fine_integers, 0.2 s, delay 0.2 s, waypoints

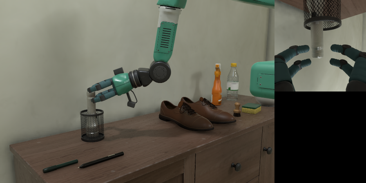R 663 302 158, 67 67 -33, -71 71 0, 44, tips 18 -30 131, 18 30 131, -18 30 130, -18 -30 130. Camera -152 763 329, 76 -62 -17, -64 -77 -1
66320,30167,15826,-7434,17951,5309,4446,1817,-3034,13093,1842,3013,13081,-1842,2986,13026,-1842,-2995,13050

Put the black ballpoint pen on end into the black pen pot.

59192,29897,19572,-10270,19045,5924,3573,1817,-2333,13093,1842,2414,13081,-1842,2387,13026,-1842,-2393,13050
